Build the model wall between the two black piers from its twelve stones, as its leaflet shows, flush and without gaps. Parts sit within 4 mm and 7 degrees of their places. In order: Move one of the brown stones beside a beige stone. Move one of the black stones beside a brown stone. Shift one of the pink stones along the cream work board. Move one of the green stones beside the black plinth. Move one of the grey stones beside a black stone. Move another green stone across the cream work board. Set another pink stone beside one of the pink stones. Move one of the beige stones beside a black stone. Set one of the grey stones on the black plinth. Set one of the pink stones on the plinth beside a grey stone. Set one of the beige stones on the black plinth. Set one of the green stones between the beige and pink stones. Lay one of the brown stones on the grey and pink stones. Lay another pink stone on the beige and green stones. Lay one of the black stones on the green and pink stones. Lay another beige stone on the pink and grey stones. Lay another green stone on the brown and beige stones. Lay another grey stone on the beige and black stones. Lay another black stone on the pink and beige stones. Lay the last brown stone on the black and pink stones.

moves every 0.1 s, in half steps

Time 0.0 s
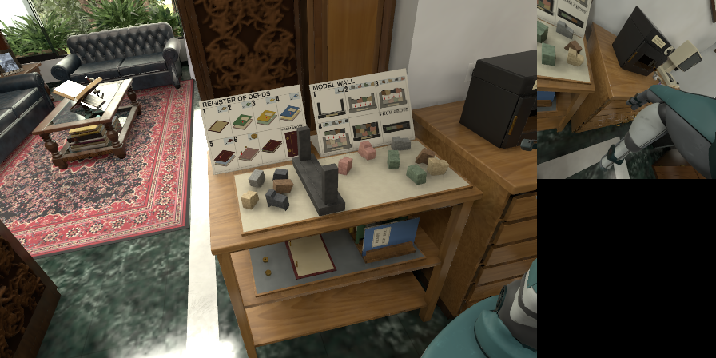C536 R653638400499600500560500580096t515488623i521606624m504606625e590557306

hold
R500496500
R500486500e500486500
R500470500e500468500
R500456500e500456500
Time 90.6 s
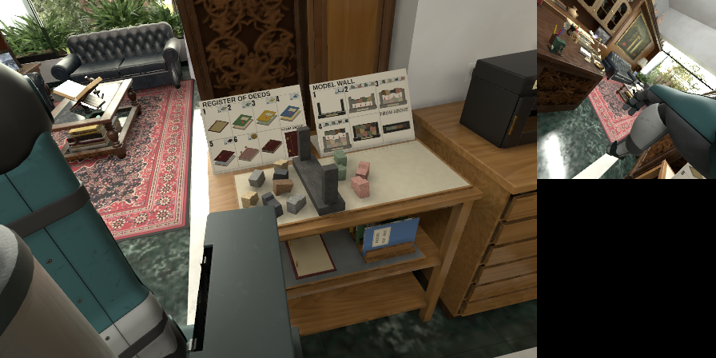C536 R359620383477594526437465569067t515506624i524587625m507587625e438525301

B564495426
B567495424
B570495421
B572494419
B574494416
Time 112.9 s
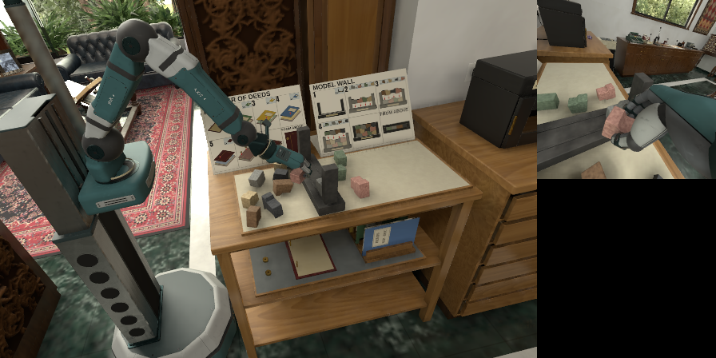C536 R507656458529587540582499442031t515521624i523568626m506568626e414542454

R441578463500508503500
R468590480
R485580490
R495560497
R498540499497498500500
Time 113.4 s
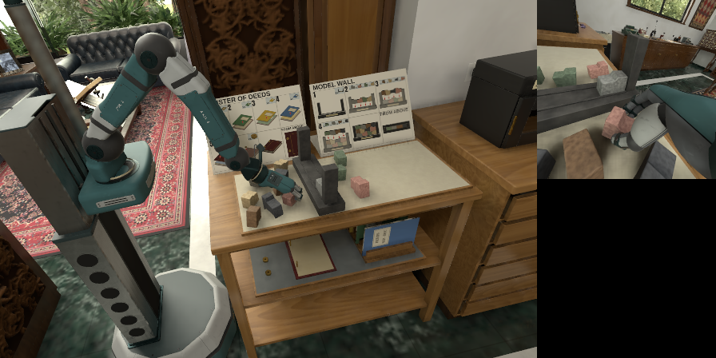C536 R501676455529587539580500440031t515521624i523568626m506568626e423551451

R502520501488488506500
R503506502478476514500
R505498503473468517500
R505500503471466516500
R504500505472464512500
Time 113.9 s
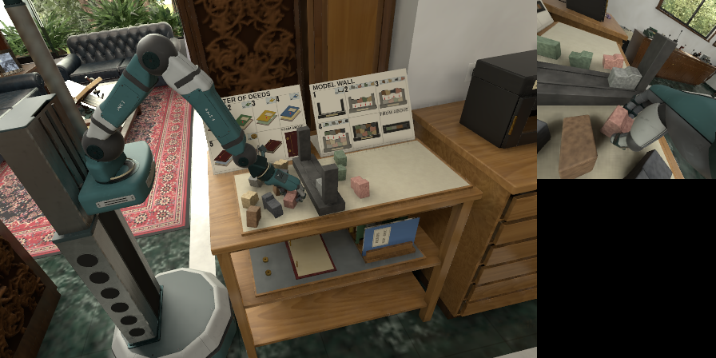C536 R502677455511596525592500461031t516521624i523568625m506567626e424551452

R504500505473464510500
R503500507473464507500
R503502507474462506500
R501502506472462505500
R501502506473462503500
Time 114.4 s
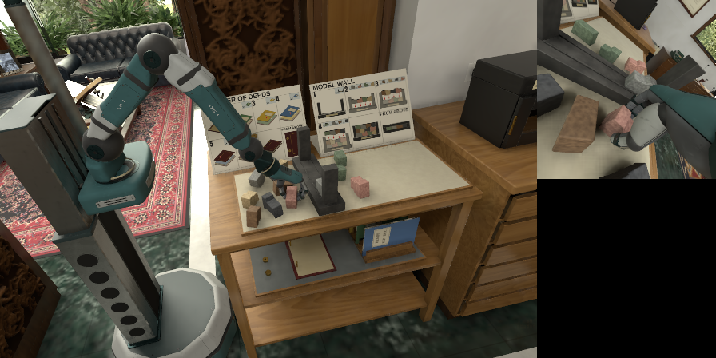C536 R502677455500600502600500494031t516521624i523568625m506567625e424551453

R501502506473462500500
R498502506474462499500t499511498i500495499
R498502506473462496500
R498500506475464494500
R499478504485478497500
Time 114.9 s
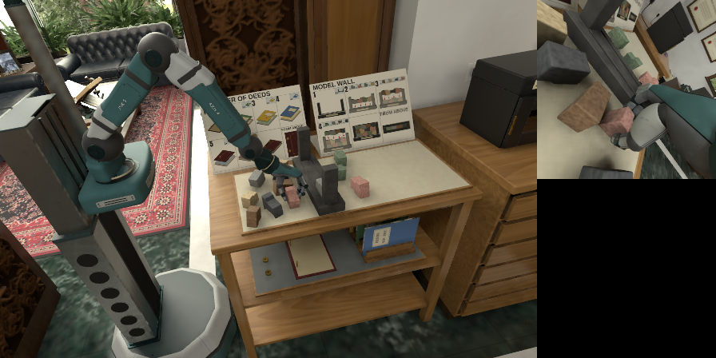C536 R501677456506598480596500526031t515521624i524568626m506567626e424551455

R503452507497494500500
R513430524507504500500
R524426546513508502500
R544440563517510504500
R559462569517508504500
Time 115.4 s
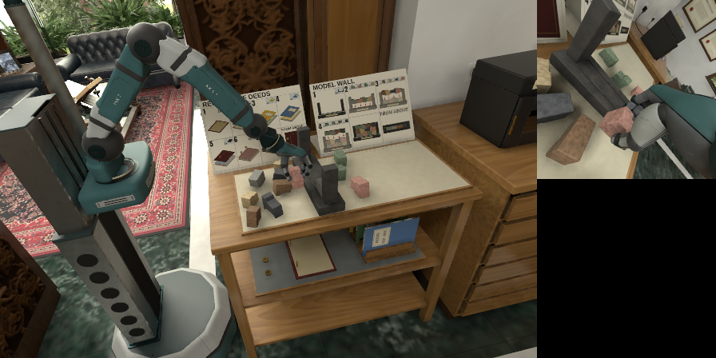C536 R506663465504599487597500523031t515521624i524568626m506567626e418545458

R571480555510506503500
R577492537
R571504521502500501500
R557512513
R533512506
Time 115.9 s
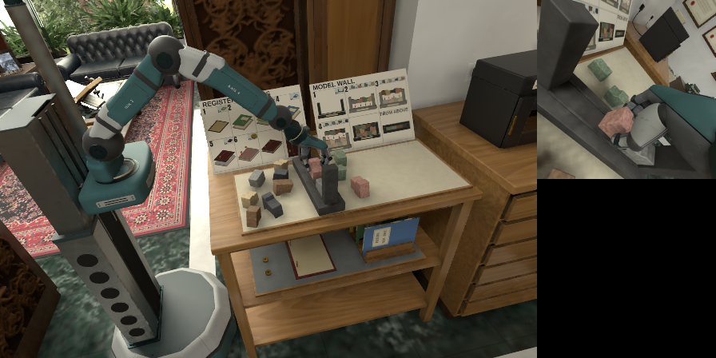C536 R525663474501600492598501521031t515521624i524568626m506567626e427555462

R513508502500500497500
R502504501
hold
hold
hold
R500508497498496499500
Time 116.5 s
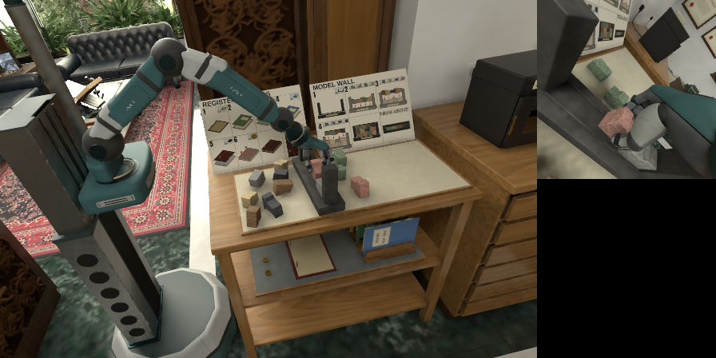C536 R526664474502600492598500521031t515521624i524568626m506567626e428556462

R500518497496494499500
R499522494496494499500
R501516496
R500512497
R501508498
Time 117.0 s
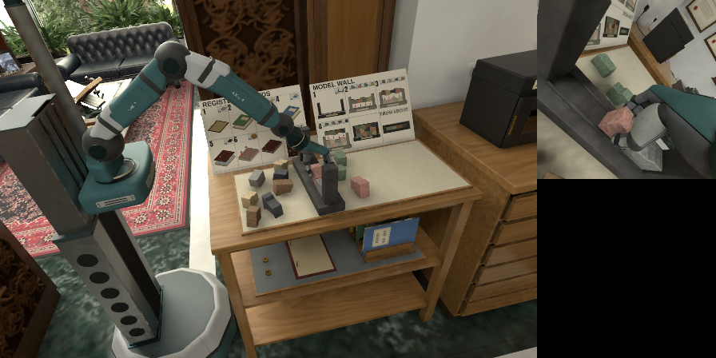C536 R526668473503599489597500524031t515521624i524568626m506567626e430559462

R501504498
R498502499
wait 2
Rt500506499i500497499m500498499
R500500500t500499500i500499500m500499500
R500496500t500498500i500502500m500502500
R500488500t500496500i500504500m500504500
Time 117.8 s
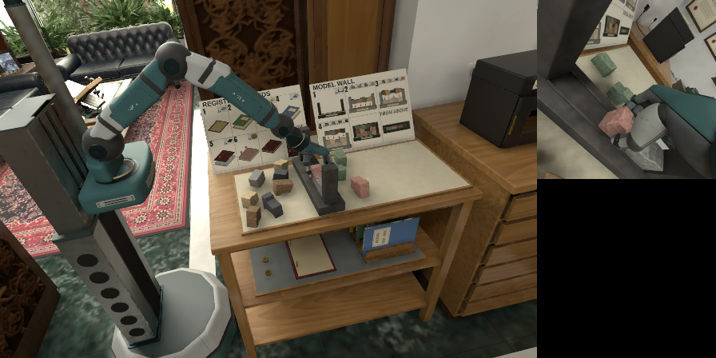C536 R526669473503599489597500524034t515519625i524569626m506568626e430559462

R498464499499498502500t500491500i500512500m500513500
R496440499494492505500t500485500i500518500m500519500
R484434498484478516500t500490500m500514500
R470440498474464526500i500507500
R452458495468452534500
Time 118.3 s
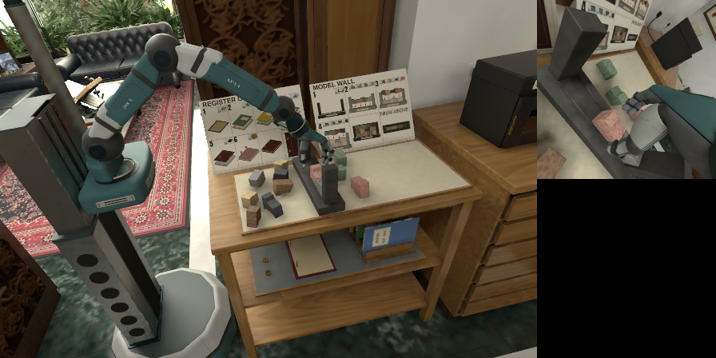C536 R523657472497598481594509534065t515506625i524587626m506587626e425553462

R437476492469442540500
R431492490469432544500
R428502491474426547500
R429508489480424549500
R431510490484424550500
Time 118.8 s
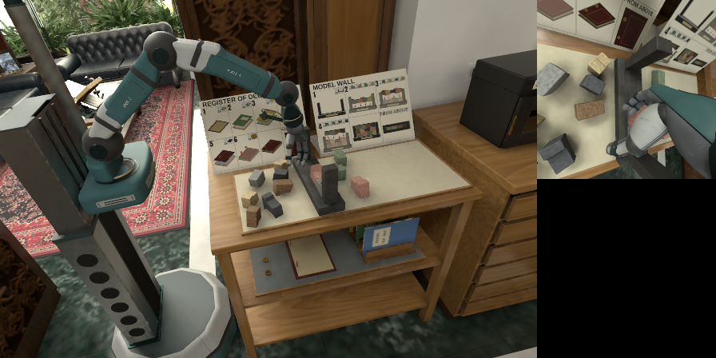C536 R504653469484584448545553572066t515506625i524587626m506587626e425553463

R432512489491422550500
R432514486497422552500
R431514483503424554500
R430514485509426556500
R428516483517428556500
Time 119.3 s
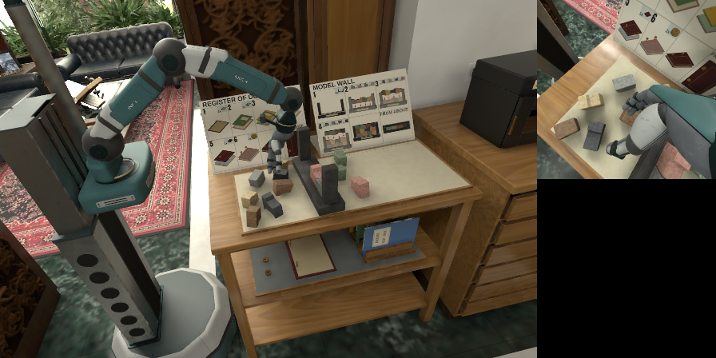C536 R487655465489577438465556575066t515506625i524587626m506587626e429558465

R426518479524432556500
R427520478528440554500
R429524479530448551500
R435532481528460544500
R443538484526470536500
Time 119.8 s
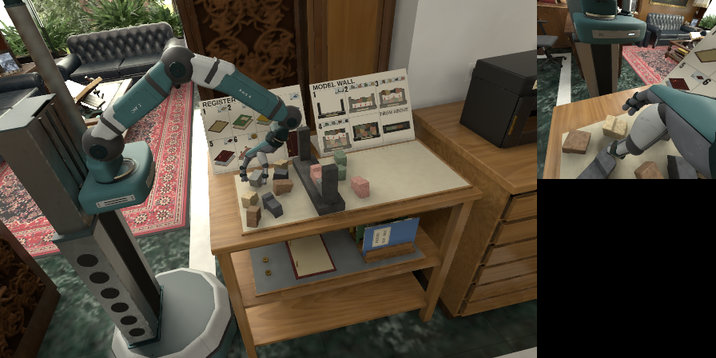C536 R469661460482585451415512552066t515506625i524587626m506587626e433563464

R465532490517482522500
R486520495
hold
R500502500
hold
hold
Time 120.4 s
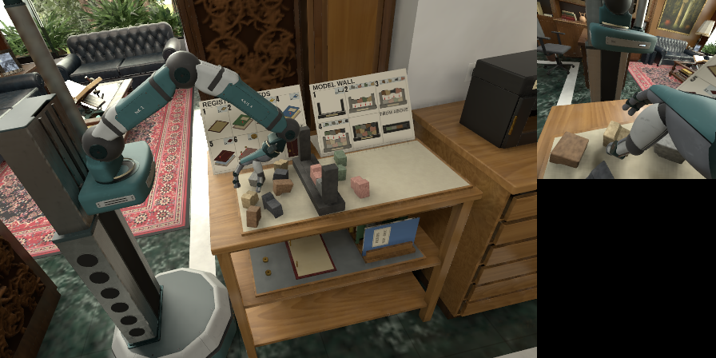C536 R464666459478587455411500545066t515506625i524587626m506587626e435566464

R500524500t500505500i500497500m500495500
R498548499503498500500
R498554499i500497500m500495500
R500542500t500504500i500497500m500495500
R500526500t500504500i500496500m500494500
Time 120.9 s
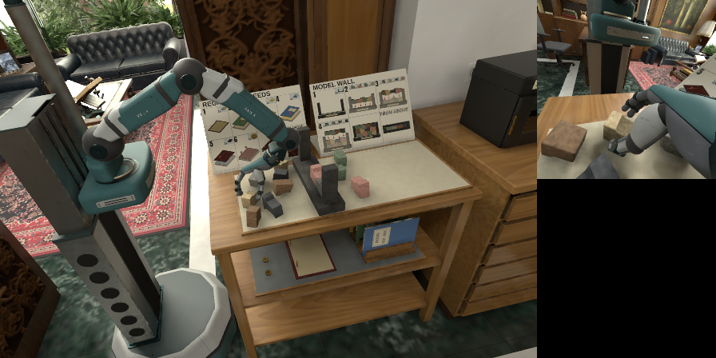C536 R464675459478587456410500544056t515511625i524584626m506581626e438571464

Rt500504500i500496500m500494500
Rt500504500i500496500m500494500
Rt500504500i500495500m500494500
Rt500504500i500494500m500494500
Rt500504500i500494500m500494500
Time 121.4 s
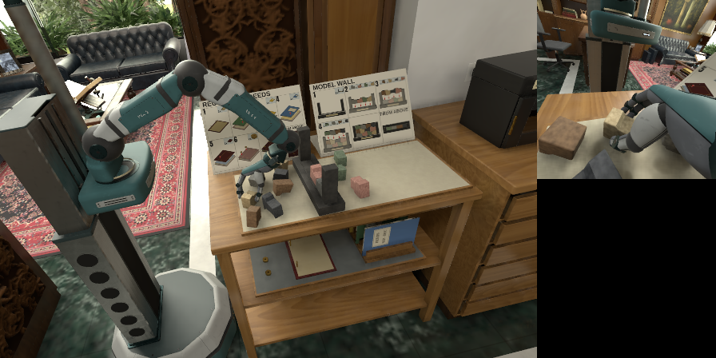C536 R464677459478587456410500544042t515517625i524576626m506571626e438572464

Rt500504500i500493500m500494500
Rt500505500i500493500m500494500
Rt500500499i500493500m500499500
Ri500493500m500500499
Rt500503500i499498500m500497499
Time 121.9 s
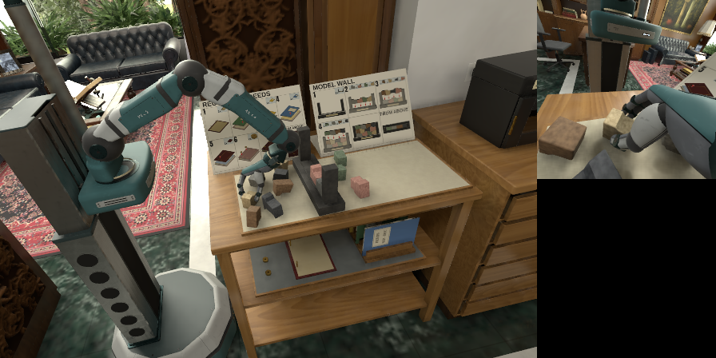C536 R464677459478587456410500544034t515518624i524567626m506568626e438572464

Rt501508500i499498499m500495499
Rt501513498i499496498m500494498
Rt501514498i499495498m500493498
R500496500498502499500
R500476500495504497500t501512498
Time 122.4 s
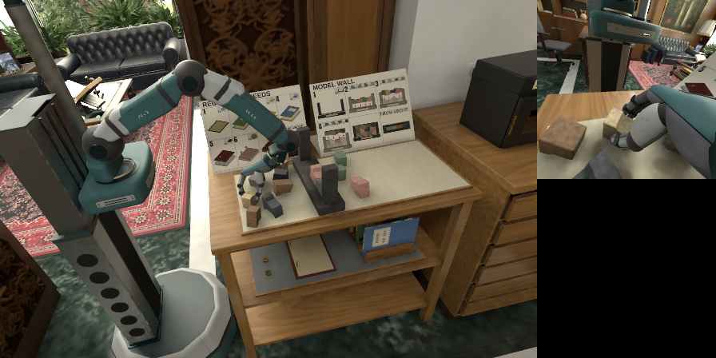C536 R464676459478587456411500545031t515520625i524567625m507566626e438572464

R500454500490510490500
R500444503480522481500
R505444503471536472500
R512448504466548466500
R520454502465558460500
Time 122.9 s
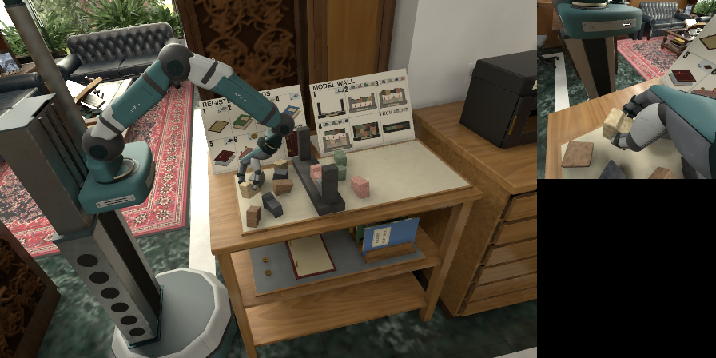C536 R465664459482581444426527562031t515520625i523567625m507567626e430559464

R529460501466566458500
R537466497471570458500
R542474496474574457500
R545482495479578458500
R546486494485580460500
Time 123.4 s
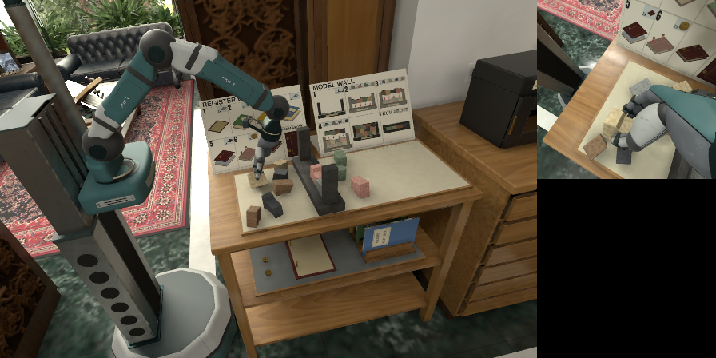C536 R475656459472573438492562578031t515520625i523567625m507567626e423550461

R545490492489580460500
R543492491493580461500
R544494490498582462500
R543496489502582462500
R543498489508582461500
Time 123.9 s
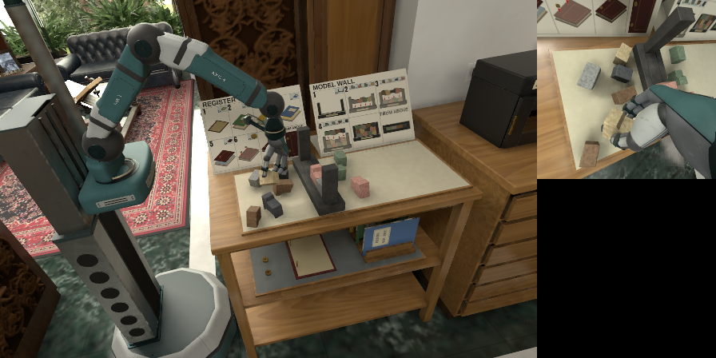C536 R485654458460581457558559557031t515520625i523567625m507567626e418545457

R538502488511580461500
R536506487516580460500
R534512487521578461500
R531518488525576461500t500512498i500495499m499492497
R526528487531576460500
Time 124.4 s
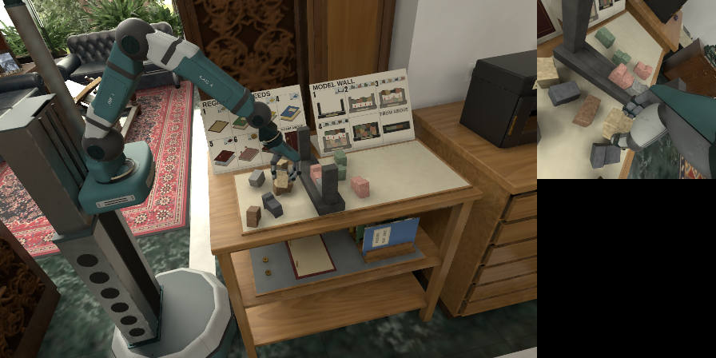C536 R495657456473596496596527504031t515520625i524567625m507567626e413542454

R522536486535572458500
R514544488536566459500
R505550489537558462500
R500556490535548468500
R496556492531538473500
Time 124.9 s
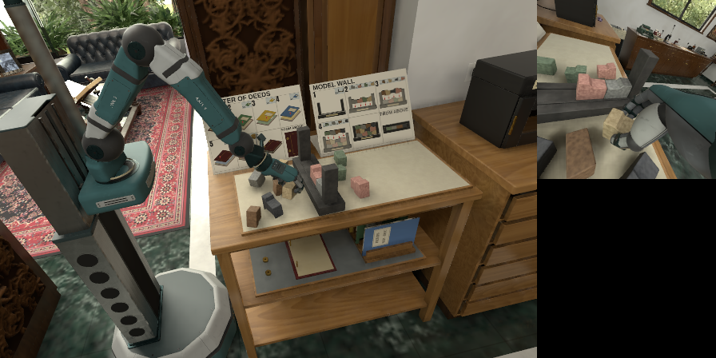C536 R501668455518592534586502449031t515520625i524567626m506566626e418546452

R496548495520524482500
R497538498507508493500
R500522500491490506500
R503508502478476514500
R505500503474468516500
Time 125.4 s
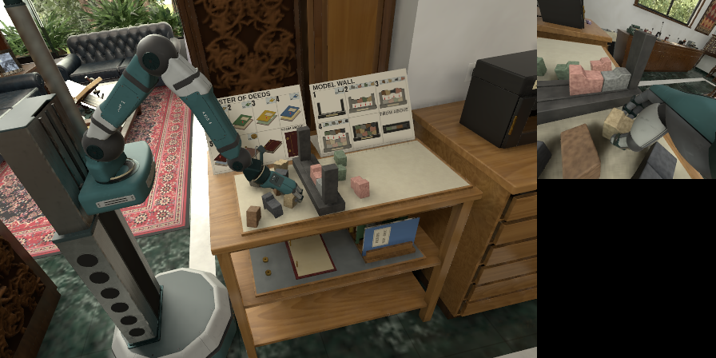C536 R501677455522591535585500447031t515520625i524567625m506566626e424551451

R504500505472466515500
R504500505474466513500
R504500505473464510500
R504500505474464509500
R502500504473464507500
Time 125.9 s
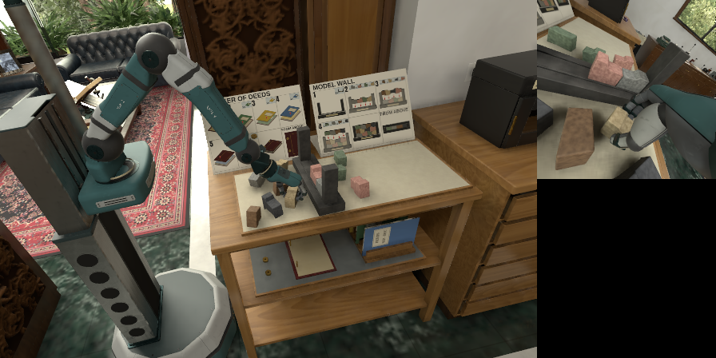C536 R502677455504599515597500475031t516520625i524567626m506566626e424551453

R501502506474462506500t498512498m500493497
R500502507473462503500
R500502507476464500500
R501498506477466498500
R500474503484478498500
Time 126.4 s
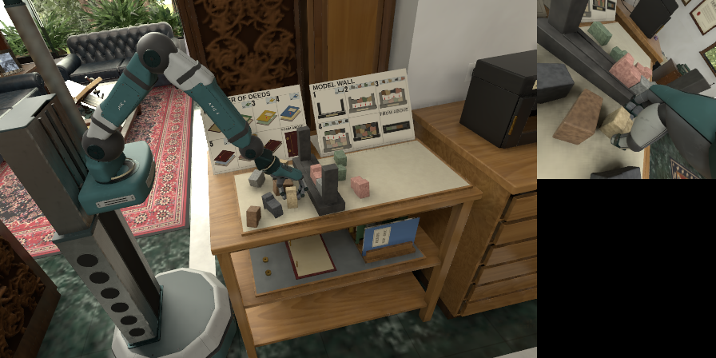C536 R502677456501600493600500508031t514520625i524567626m507566626e424551454

R501444506495492497500
R499422529503498482500
R497422557506496467500
R495446583509492453500t501512498i500496499
R499472598513490450500
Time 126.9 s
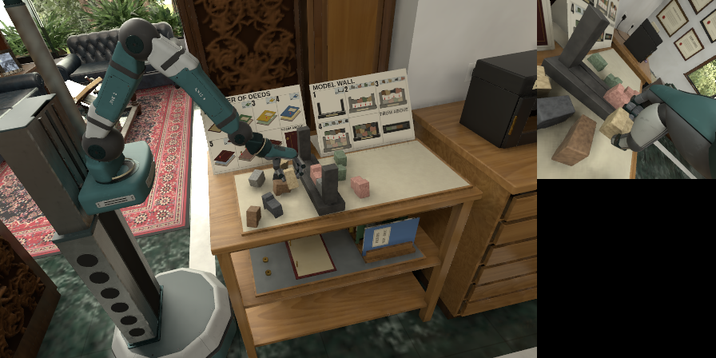C536 R502661466523597495597478514031t514520625i524566625m507566626e414542458

R510490607513488482500
R526498612509488519500
R550498606503490544500
R566498591500494552500
R575504571499498539500
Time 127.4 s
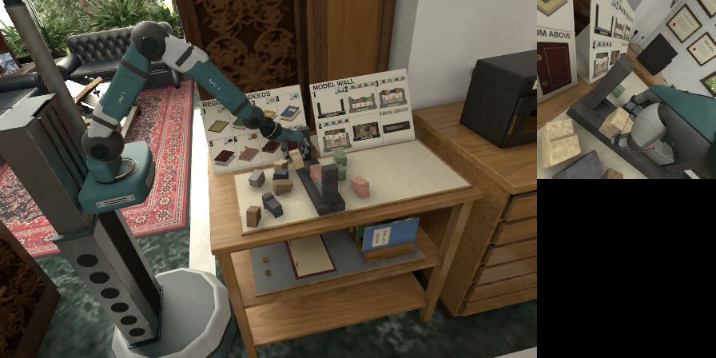C536 R511660492508600502597491521031t514520625i525566625m507566626e419547468

R571510548501500520500t502512497
R546512525
R517508510
hold
hold
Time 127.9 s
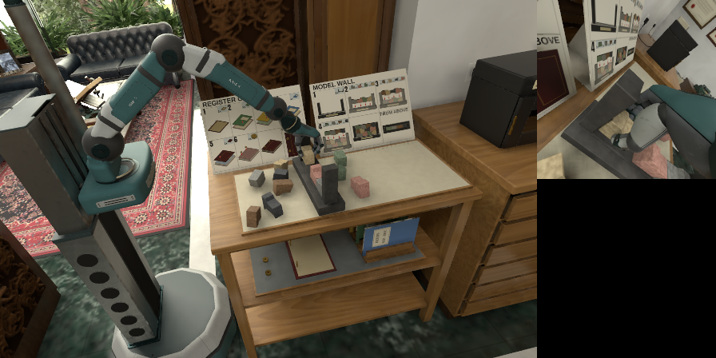C536 R520663499499600502598500521031t515520624i525567626m507566626e426555471

hold
R502510501498498499500
R500520503497494498500
R501522506
R498516506
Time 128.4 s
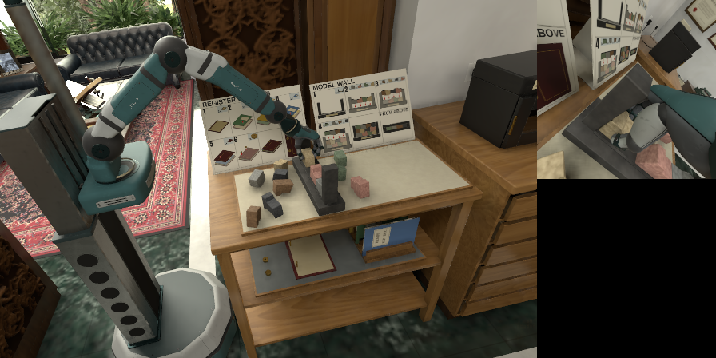C536 R520666499500600501597500524031t515520624i525567626m507566625e427557472

R498512503
R499510502
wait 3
R500502500t501506500i499498500m500497499
R500500500t501500500i500499500m500499500
R500496500t500498500i500502500m500502500
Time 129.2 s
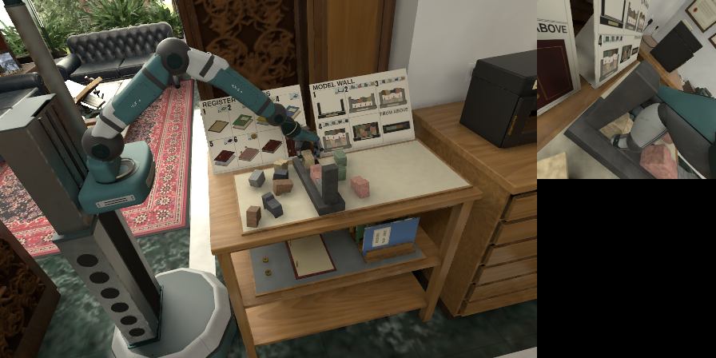C536 R520668500500600501597499524033t515519624i524567626m507566626e428558472

R500490500t500496500i500504500m500504500
R503470495t500491500i500514500m500515500
R515452486500504500500t500484500i500519500m500520500
R547456472502508501500t500491500
R578472460502512501500t500497500
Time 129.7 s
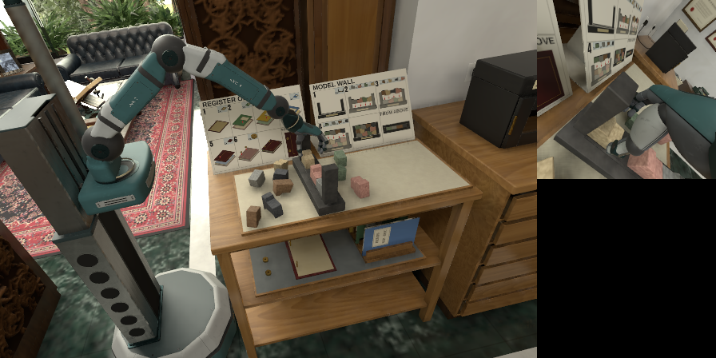C536 R524660497500600501598499521065t515505624i525585626m507586626e427557470

R595496452502514501500i499502500
R595510452502512501500
R582524458503510500500
R565532468501508498500
R536530481
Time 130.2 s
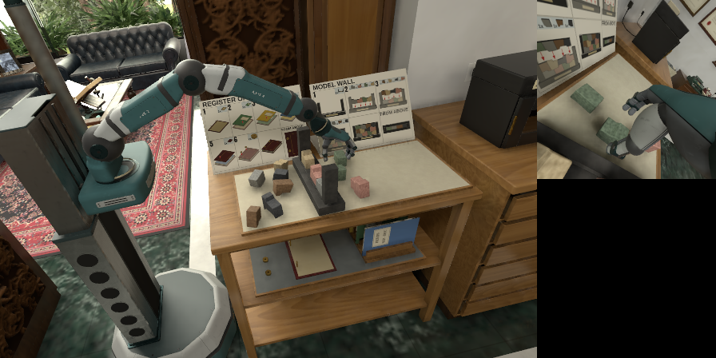C536 R546663487499600503599501511066t515506624i524587626m507588626e439574467

R513518492
R501506498
hold
hold
R500524497t500505500i500497500m500495500
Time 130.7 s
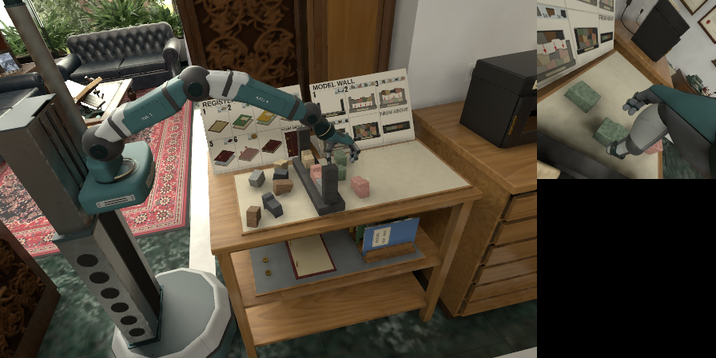C536 R548666486500600503599500511066t515506624i524587626m507588626e440577466

R498546496500502500500
R498552496i500497500m500495500
R498542499t500504500i500496500m500495500
R500524500t500504500i500496500m500495500
Rt500504500i500496500m500495500
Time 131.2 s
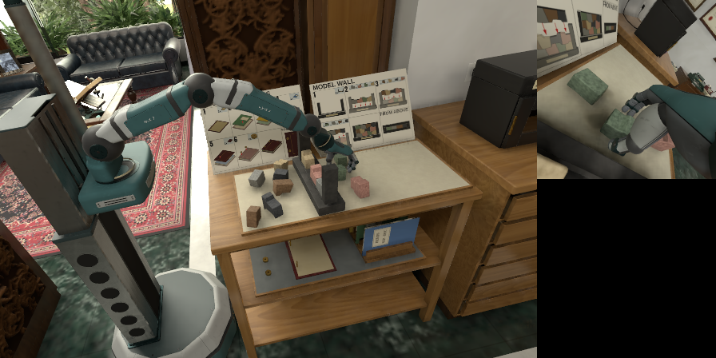C536 R547676485499600503600500510053t515513624i524582626m507580626e442582466

Rt500504500i500496500m500494500
Rt500504500i500495500m500494500
Rt500504500i500495500m500494500
Rt500504500i500494500m500494500
Rt500504500i500494500m500494500
